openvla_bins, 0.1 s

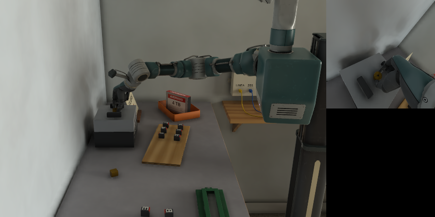R -198 1 1494, -21 94 26, -49 -33 81, 12, tips 15 28 124, 15 65 124, 6 45 63, -10 42 56, -22 41 51. Base. Camera 690, -1 -93 -37

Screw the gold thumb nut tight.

128 129 127 127 162 151 0 128 128 128 128 128 128 128 128 128 128 128 128 128 128 128 128 128 128
